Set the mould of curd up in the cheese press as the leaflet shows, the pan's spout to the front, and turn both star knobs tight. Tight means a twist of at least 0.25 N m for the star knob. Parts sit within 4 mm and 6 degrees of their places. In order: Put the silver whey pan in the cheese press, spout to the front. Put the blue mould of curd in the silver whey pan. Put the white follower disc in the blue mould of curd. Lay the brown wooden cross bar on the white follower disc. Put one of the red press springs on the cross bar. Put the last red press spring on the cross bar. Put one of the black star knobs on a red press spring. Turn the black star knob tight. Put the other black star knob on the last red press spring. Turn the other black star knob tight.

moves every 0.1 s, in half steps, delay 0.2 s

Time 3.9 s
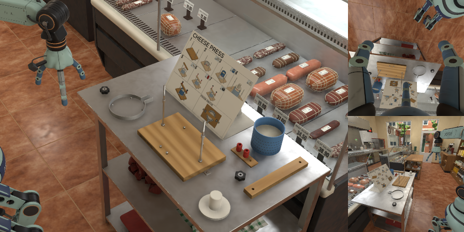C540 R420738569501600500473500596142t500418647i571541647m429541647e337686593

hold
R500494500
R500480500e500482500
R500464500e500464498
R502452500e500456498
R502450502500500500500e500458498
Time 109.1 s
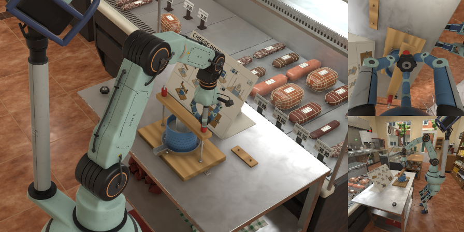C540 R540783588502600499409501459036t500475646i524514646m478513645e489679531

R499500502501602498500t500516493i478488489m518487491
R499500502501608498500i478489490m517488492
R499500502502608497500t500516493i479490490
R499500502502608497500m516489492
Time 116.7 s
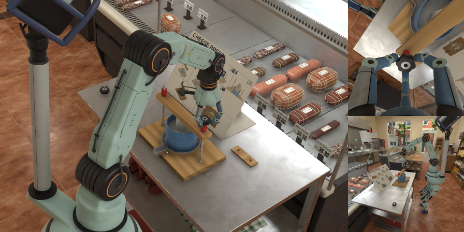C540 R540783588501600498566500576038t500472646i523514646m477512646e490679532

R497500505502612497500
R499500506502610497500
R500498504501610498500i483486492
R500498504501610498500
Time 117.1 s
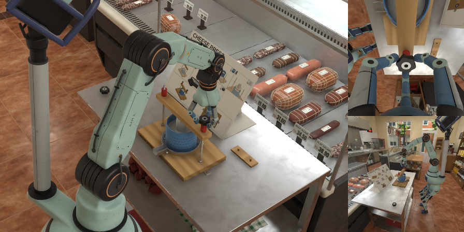C540 R540783588502600499600498502038t500473646i523515646m477512647e489679531

R501500505502612497500
R501498505502610497500
R501498505502610497500
R502500504501610498500
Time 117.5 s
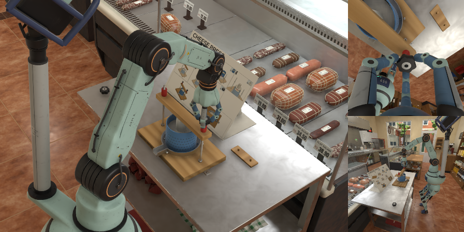C540 R539783588501600499568498427038t500473646i523515647m477513647e489679532

R502498504501612498500t500511496i486489493m515491493
R502498504501610498500t500504499i495496498m505497498
R502500504502594497500t500499500i501500500m499500500
R502500501501518498500t500497500i502501500m497501500
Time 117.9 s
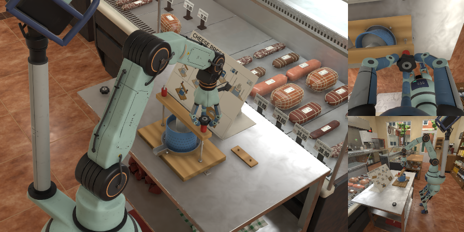C540 R539783588501600499492499400038t500474646i524515647m478514647e490679532

R502500501499436502500t500495500i503502500m495502500
R502500501499396502500t500493500i505502499m493503499
R500500500499390502500t500495500
R498498499499392502500i502500500m497501500
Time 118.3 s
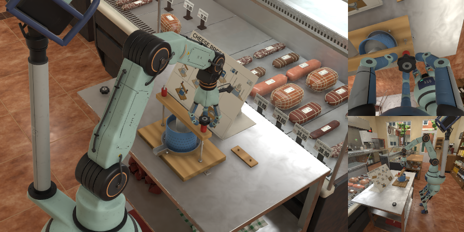C540 R540783589501600499498499400046t500470646i527517647m473515647e490679532

R500500500499390502500
R500500500499390502500i500499500
R500500500497388501500
R500500500497390501500m501500500
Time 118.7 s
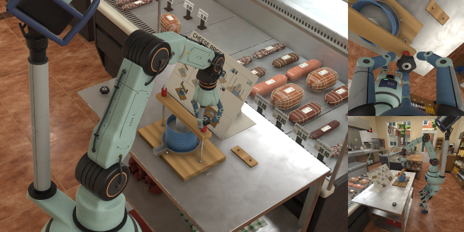C540 R540783589502600499572498431053t500466646i530518647m469517646e489679532

R500500500498390503500
R500500500498390503500
R502500501498390503500
R500500500499390502500
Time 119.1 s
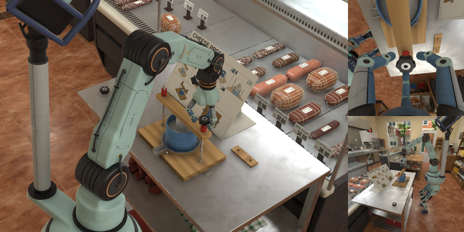C540 R539783588502600499600498507053t500466646i530517647m470517647e489679532

R500500500499392502500
R500500500499390502500
R500500500498390503500
R500500500498390503500
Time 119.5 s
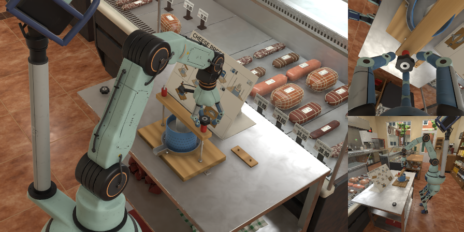C540 R540783589502600499562499578053t500466646i530517647m470517647e489679531

R500500500499390502500
R500500500499390502500
R500500500497390501500
R500500500497390501500
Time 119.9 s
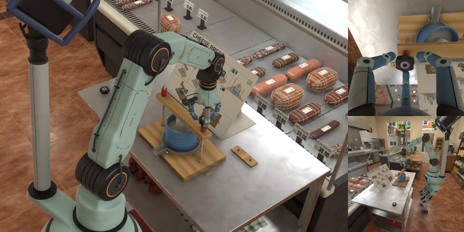C540 R540783589502600499484501599053t500466646i530517647m470517647e489679531

R500500500499392502500
R500500500499392502500
R500500500499390502500
R500500500499388502500
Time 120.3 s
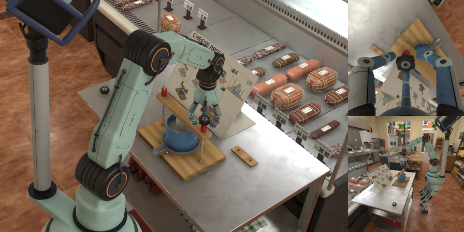C540 R540783589502600499416502555053t500466646i530517647m470517647e489679531

R500500500499390502500t500505501i495497500m505497500
R500500500499390502500t500511501i490494500m510494500
R500500500499398502500t500511500i490494500m510494500
R500500500499438502500t500513500i501500500m510494500
